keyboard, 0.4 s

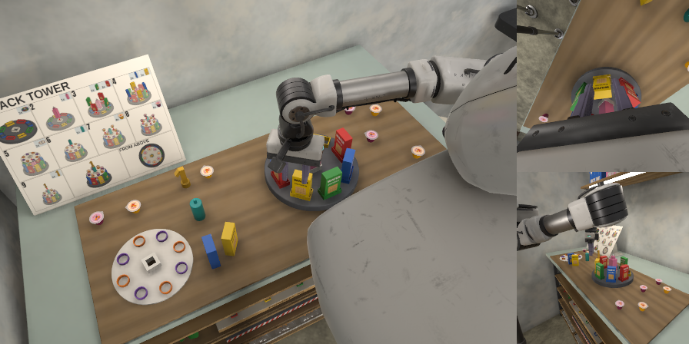R 43 712 547, 1 100 0, -97 1 26, 34. Base. Camera 862, -4 78 62, 100 6 0

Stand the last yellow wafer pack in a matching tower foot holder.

> a74 f18 s47 q3
